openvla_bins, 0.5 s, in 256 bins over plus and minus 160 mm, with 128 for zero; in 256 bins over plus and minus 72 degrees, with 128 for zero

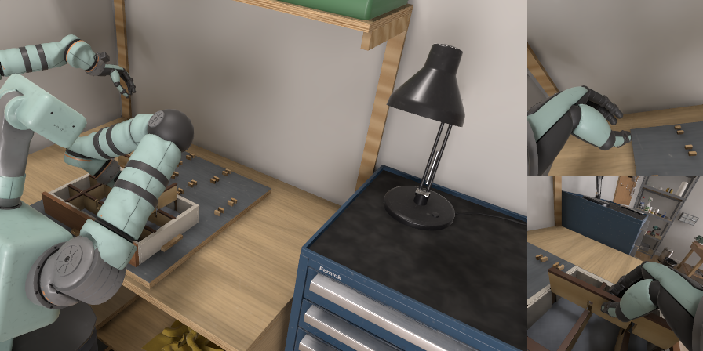R -289 66 1228, 25 58 78, 83 29 -48, 3, tips 13 29 104, 17 45 106, 3 45 106. L -415 -257 1505, 46 81 36, -23 50 -84, 22, tips 13 -22 105, 18 -57 105, 3 -57 105. Base. Camera 839, 8 -85 -52

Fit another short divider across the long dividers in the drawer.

127 134 131 130 129 127 0 128 128 128 128 128 128 128 128 128 128 128 128 128 128 128 70 128 128 128 128 128 128 128 128 128 128 128 128
